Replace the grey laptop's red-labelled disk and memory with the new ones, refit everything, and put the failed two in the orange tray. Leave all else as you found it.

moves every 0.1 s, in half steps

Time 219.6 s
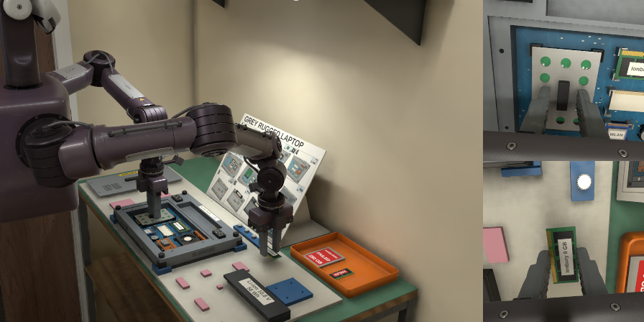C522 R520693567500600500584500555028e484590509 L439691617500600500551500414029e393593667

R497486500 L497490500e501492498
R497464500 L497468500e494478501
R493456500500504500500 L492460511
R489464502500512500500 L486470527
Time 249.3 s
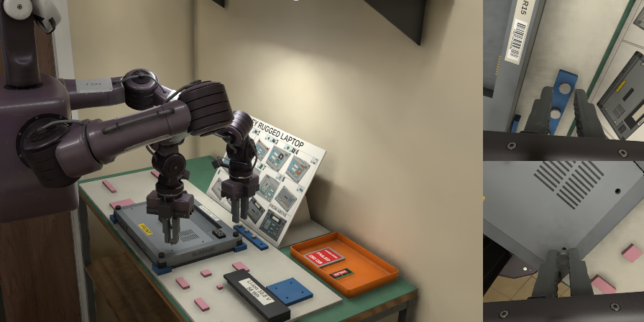C522 R457684565500600500597500476010e482578505 L501691610499600500570500572023e431598622

R498500499500466500500 L496510502
R498500499500432500500 L495522504
R497498500498422499500 L496524502
R497498500498428499500 L496518502
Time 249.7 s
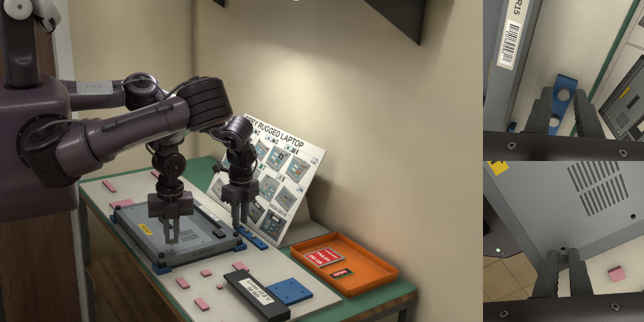C522 R457684565500600500597500522010e481576506 L502695610499600500570500571023e432600622

R497498500500454500500 L494510501
hold
L497498500
L497498500501500498477
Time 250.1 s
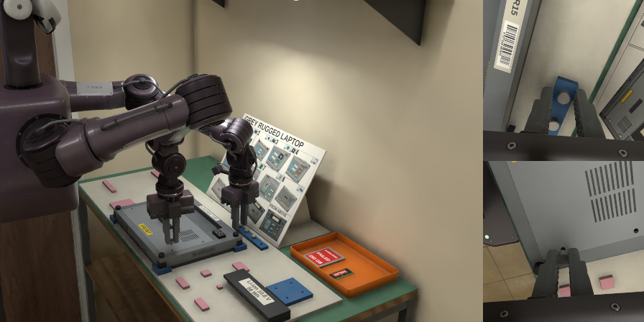C522 R457684565500600500594500535010e480575506 L501696611500600500570500572023e432601622

hold
hold
hold
hold
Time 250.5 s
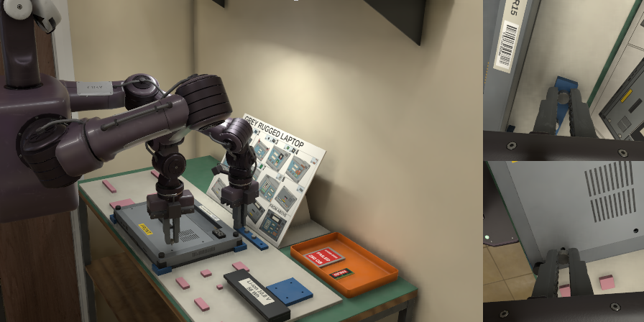C522 R457684565500600500594500535010e481575506 L501696611500600501570499572011e432601622

hold
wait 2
R497500500500472500500 L496472499
R497500500500442500500e493486510 L494448501
R497498500500426500500 L489438502500498500500
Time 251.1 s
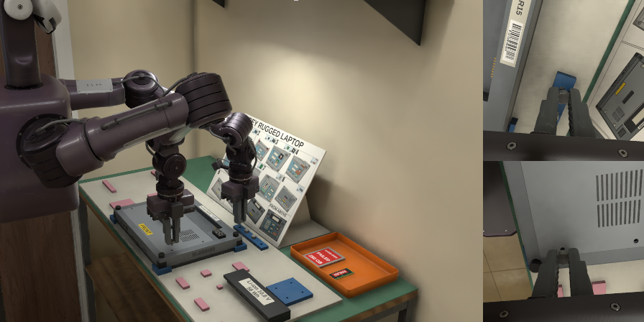C522 R457684565500600500584500554010e480574507 L502691611500600501570499572011e431598623

R498498499500418500500 L482444502499494502500e490462520
R497498500500414500500 L464464506499486502500
R498498499501414498500 L444484509500478500500
R497498500501414498500 L426496513498470499500
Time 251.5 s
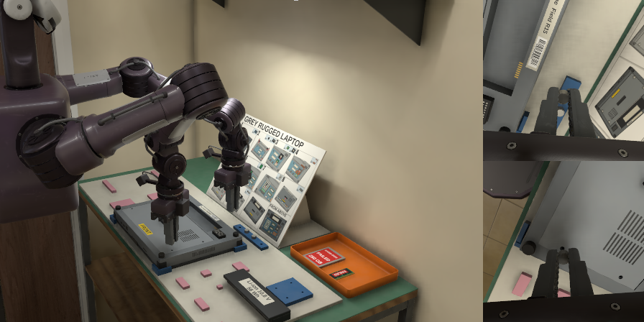C522 R457684565500600501535499594010e478570508 L494683612500600501562499578011e426591633

R497498500498414499500e487478515 L415498515498466499500e453482572
R497498500498422499500 L408500515500464500500e452482564
R497498500500436500500 L408500515499462502500e447492563
R498500499500462500500 L411502514499462502500e447492556
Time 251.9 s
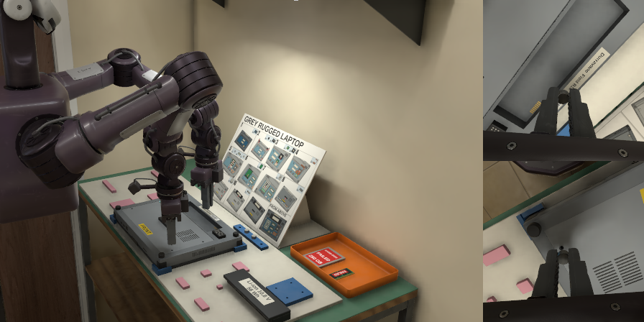C522 R457684565500600500478500598010e475565511 L476683615501600500539500592011e415588649

L411500514500464500500e450488545
L409500513502464501500e444492546
R498498499500500500500 L409500513499464502500e444504543
L411500514499464502500e440508543
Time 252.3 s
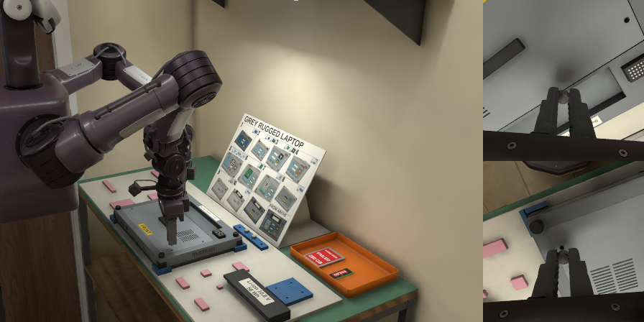C522 R457684565500600500473500596010e475565511 L456683619501600500512499599011e402586660

L411502514500462500500e438510539
L411502514500462500500e435510535
L412500513499464502500
L412500513499464502500
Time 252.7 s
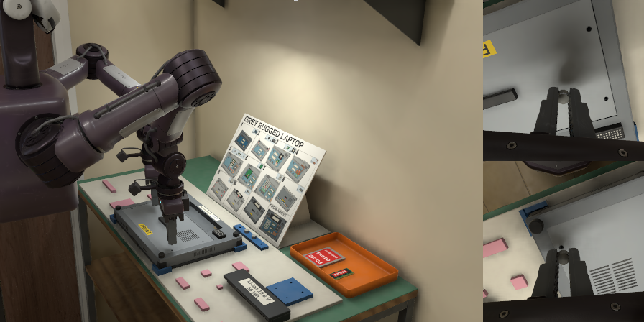C522 R457684565500600500473500596010e475565511 L437684622501600500483500599011e386588669

L415502512500466500500
L431500510502472501500
L449500505502478501500
L473498503
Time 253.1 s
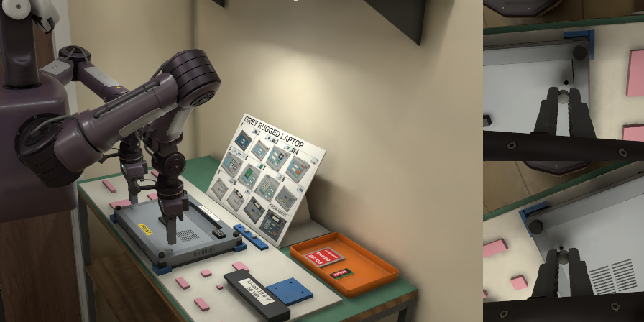C522 R457684565500600500473500596010e475565511 L422684625501600501462500593011e373591673

hold
L500498497499500502500
hold
hold
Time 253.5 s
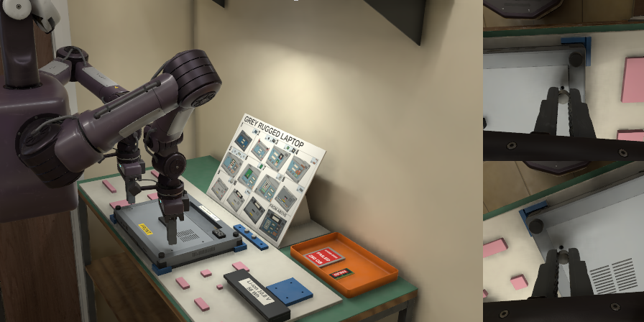C522 R457684565500600500473500596010e475565511 L421684625500600500461500592011e371591673

hold
hold
R498500496
L502500497
hold
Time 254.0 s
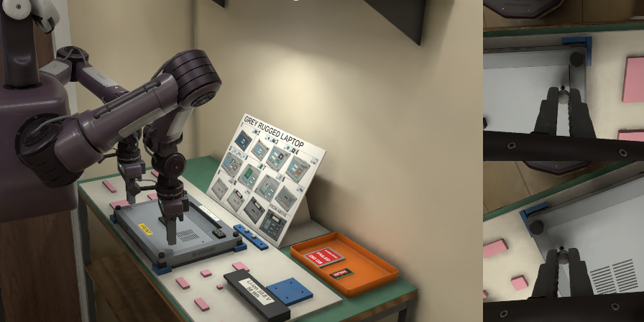C522 R457684565500600500473500596010e475565511 L421684625500600500461500592011e372591673

R500498497
hold
hold
R501508496 L498508499
R501518496 L498516499
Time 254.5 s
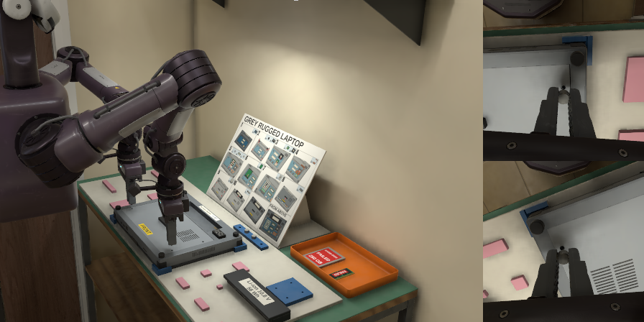C522 R457685564500600500473500596010e476565511 L421685625500600500461500592011e372592673

R500518497 L500516497
R500514497 L501512498501500498500
R500512497 L498510499
R500510497 L498508499
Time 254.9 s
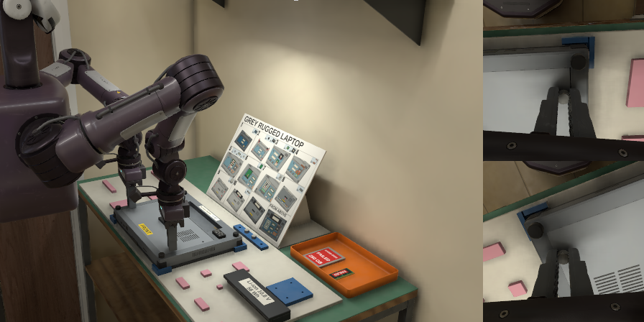C522 R457688564500600500473500596010e476568513 L421688625500600500461500592011e373593673

L500504497
hold
hold
R498504496500534500500 L498502499500532500500e505492496
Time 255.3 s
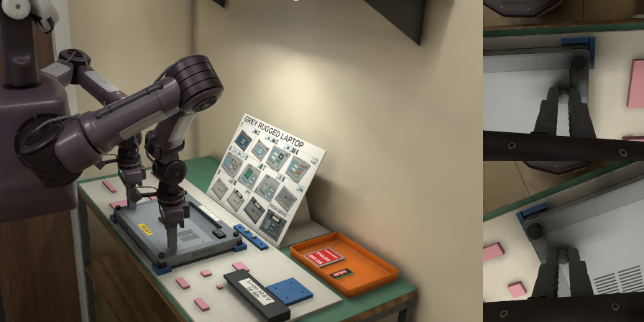C522 R457689565500600500473500596010e477568513 L421689625500600500461500592011e373593673

R498504496500568500500 L498502499500568500500
R498504496502590501500 L498502499502590501500
R498504496500600500500 L498502499502600501500
R498504496500606500500e513526489 L500502497502606501500e510490500
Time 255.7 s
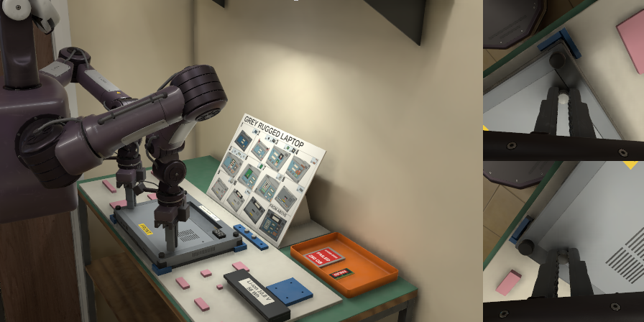C522 R457689565500600500534500594010e479573510 L421689625500600500521500598011e373592673

R498504496502608501500 L500502497502608501500
R498504496502608501500 L498502496502608501500e508488499
R498502496502606501500 L498502496500606500500
R498502496500606500500 L497502498500608500500
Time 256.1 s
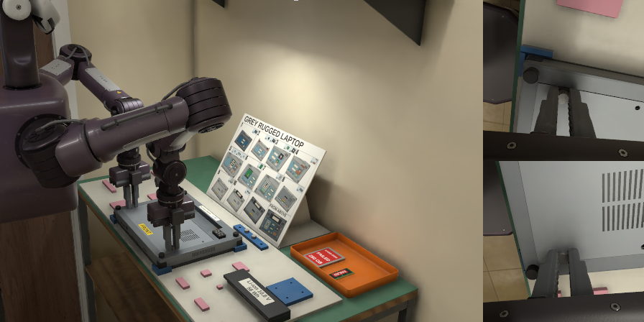C522 R457689564500600500591500542010e481578507 L421689625500600500585500553011e374590672

R498502499500608500500e507524493 L497502498501608498500e508490496
R498502499500608500500 L497502498500606500500
R500502497501608498500 L497502498500606500500
R500502497501608498500 L497500498501608498500e509490494
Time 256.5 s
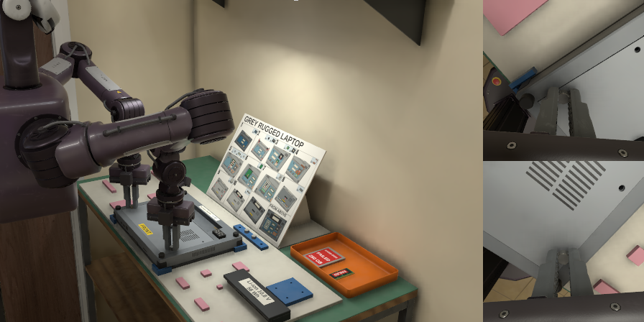C522 R457689564500600500596500473010e483583505 L421689625500600500599500486011e374588672

R500502497500608500500 L497500498501608498500e504498498
R500502497500608500500 L497500498500608500500e499510502
R500502497500608500500 L497500498500608500500
R500502497500608500500e504520495 L497500498500606500500
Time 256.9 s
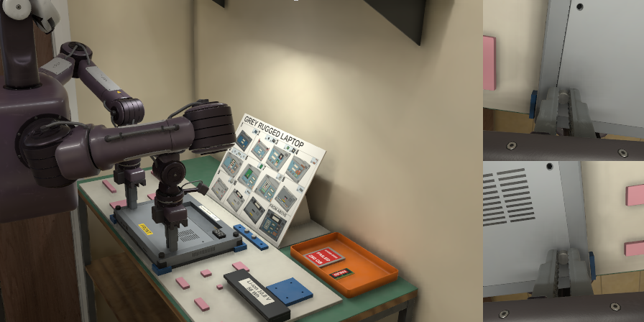C522 R457689564500600500538500408010e484588503 L421689625500600500550500413011e375588672

R500502497500608500500 L497500498500606500500
R500502497500606500500 L498500499502606501500
R500500497500606500500e502520494 L498500499502606501500e502506504
R500500497502608501500e501502496 L498500499500606500500
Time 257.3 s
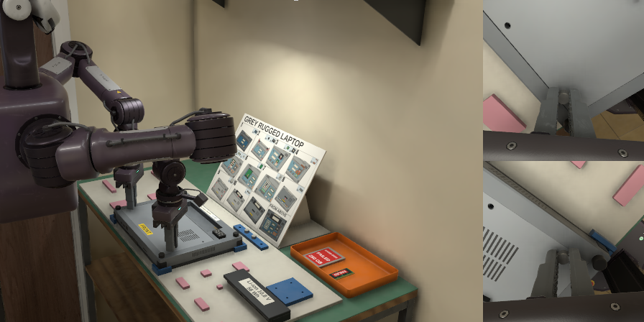C522 R457689565500600500460500408011e485592502 L421689625500600500472500404011e374588672

R500500497500608500500e500494500 L497500498500606500500
R500500497500606500500 L497500498502606501500
R500500497500606500500e501508498 L497500498502606501500
R500500497500606500500e499492504 L497500498502606501500e503508502
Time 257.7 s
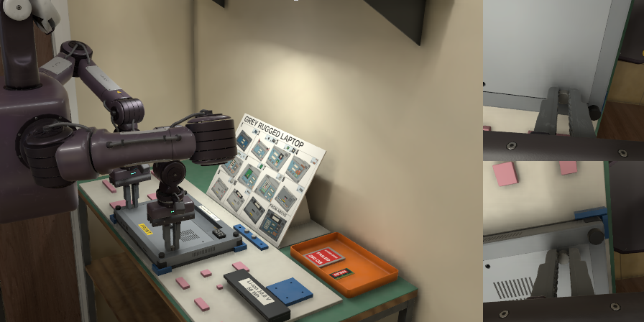C522 R457689565500600500406500465011e485592502 L421689625500600500412500453011e375587672

R500500497500606500500 L497498498500606500500
R500500497500606500500e501510498 L497498498500606500500
R498500496500604500500 L497498498503604500500
R498500496500596500500 L498498499501596498500
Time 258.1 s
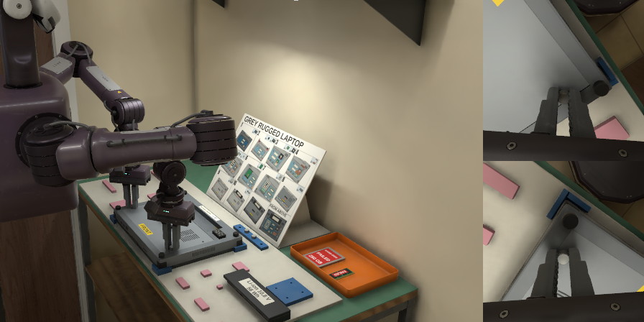C522 R457689565500600500410500543011e485593502 L421689625500600500405500530011e375587672

R498500496500580500511 L498498499500580500512
R498500496500546500500 L498498499500546500500
R498500496500516500500 L498498499500516500500
hold
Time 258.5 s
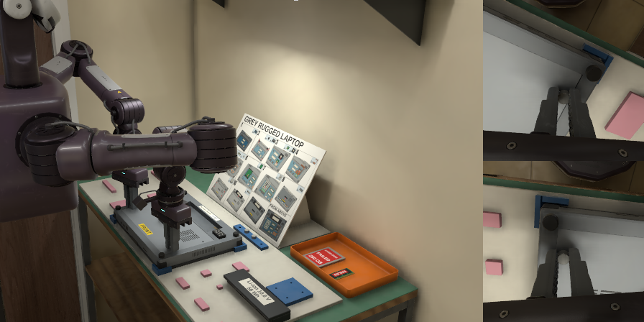C522 R457689565500600500432500574011e485596501 L421689625500600500423500564011e375587672

hold
hold
hold
hold
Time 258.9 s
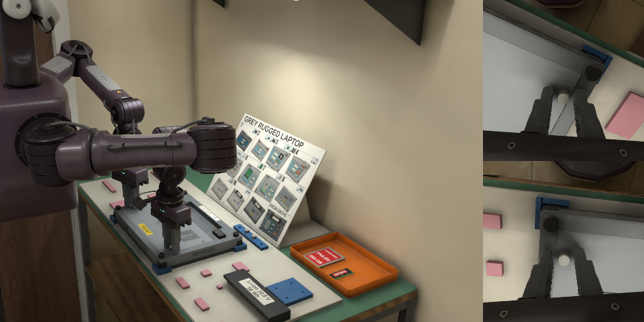C522 R457689564500600500432500574022e485596501 L421689625500600500423500564023e375587672

R500498500500466500500e499488504 L498500499501466498500
R498498499500430500500 L498500499501430498500e500502500
R498498499500410500500 L498498499500410500500
R500500497501400498500e498482503 L500498497500400500500
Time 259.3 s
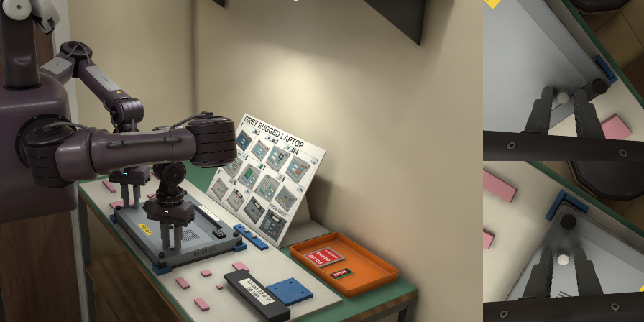C522 R457689564500600500408500538022e485593502 L421689625500600500403500525023e375587672

R500500497500394500500 L500498497500394500500
R498498499500392500500 L500498497500394500500e500506503
R498498499500394500500 L498500499500394500500
R498500499501394498500 L498500499500392500500
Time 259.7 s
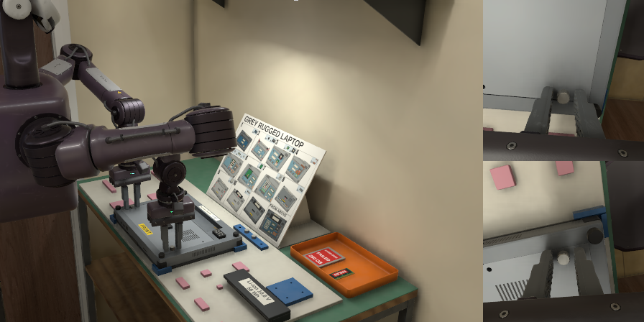C522 R457689564500600500413500451022e484589503 L421689625500600500420500440023e374589672

R500500497500392500500e496478509 L498498499500392500500e497508500
R500498497500392500500 L500498497501394498500
R498498499500394500500 L500498497501394498500
R498498499501394498500e495478511 L497498498500392500500e497506500
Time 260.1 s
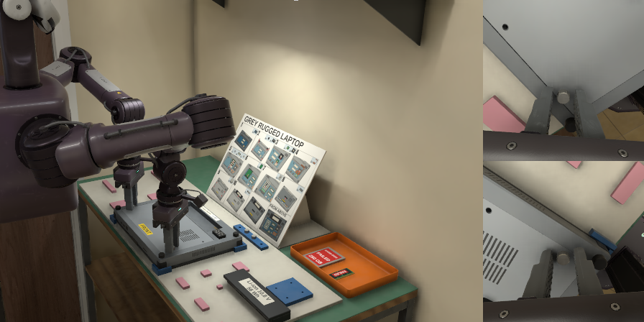C522 R457689564500600500476500403022e483585505 L421689625500600500489500401023e374592673

R500500497501394498500 L498500499500392500500
R500498497500394500500 L500500497501394498500
R498498499500394500500e492476514 L500498497501394498500e498506499
R498500499500394500500 L500498497500394500500
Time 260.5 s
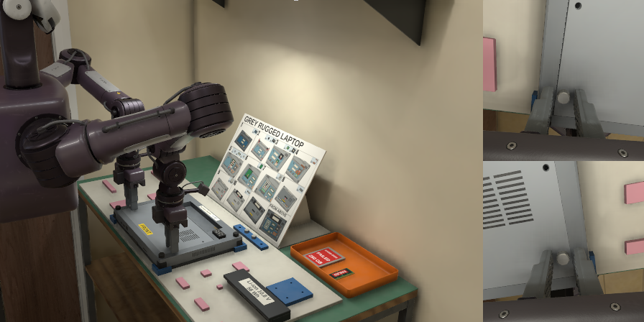C522 R457689564500600500553500415022e482579507 L421689625500600500564500423023e373593673

R498500499500392500500 L498498499500392500500
R500498497500392500500e491476513 L498500499500394500500e500506497
R500498497501394498500 L500500497500394500500
R498498499501394498500 L500498497500392500500
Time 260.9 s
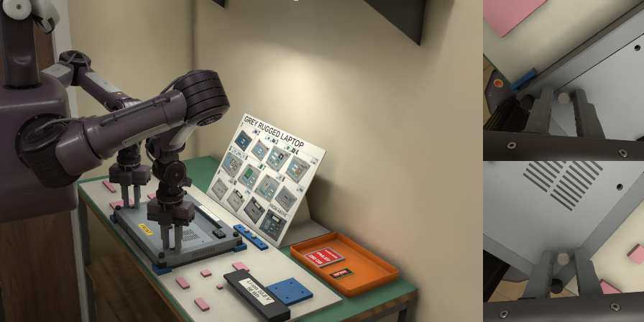C522 R457689564500600500598500480022e480574509 L421689625500600500600500493023e373595673

R498500499500392500500e487476515 L498498499501392498500e499506502
R500498497500392500500 L498498499501394498500
R500498497500394500500 L498498496500394500500
R498500499500394500500e499498504 L498498496500394500500e502504501
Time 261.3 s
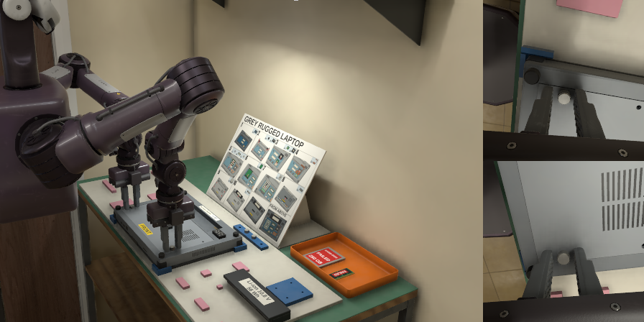C522 R457689564500600500587500549022e477569512 L421689625500600501580500560023e372596674

R498500499500394500500 L501500498500394500500e504490501
R500500497500394500500e503504500 L501500498500392500500e504486498
R500498497500392500500 L500498497500392500500
R498498496500394500492 L497498498500396500492
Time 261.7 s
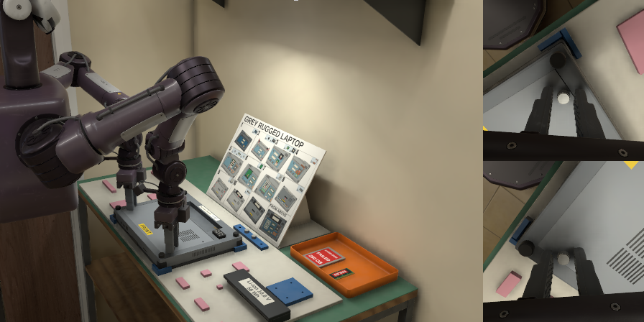C522 R457689564500600500515500599022e477569513 L421689625500600500502500600023e373595673

R498498499500404500500 L498498499500404500500e499502502
R498500499500420500500 L498500499498420499500
R500500497501454498500 L500498497501454498500
R500498497500484500494 L500498497500484500493
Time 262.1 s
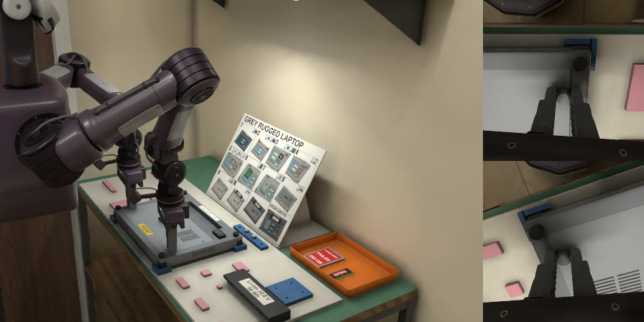C522 R457689564500600500469500595014e474565515 L421689625500600500456500590015e372596674

L500498497500498500494
R501498498500502500495
L498498499500500500495
R501498498501500498495
hold
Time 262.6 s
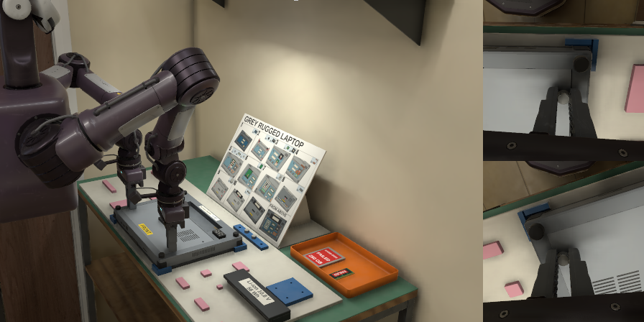C522 R457689564500600500468500595011e474565515 L421689625500600500455500589012e372596674

hold
R501498498500534500500 L498498499500534500500
R501498498500570500500 L498498499500570500500
R500498497501592498500 L498498499503592500500e506490499
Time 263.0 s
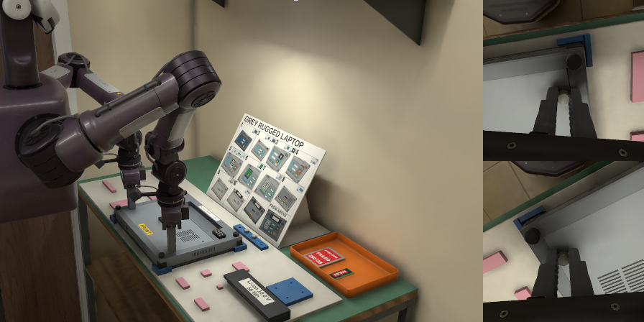C522 R457689564500600500492500600011e476567514 L421689625500600500479500598012e372596674

R500498497501604498500 L498498499503602500500
R500498497500606500500 L498498499502606501500
R501498496500606500500 L498498499502606501500e506494499
R501498496500608500500 L498498499502606501500
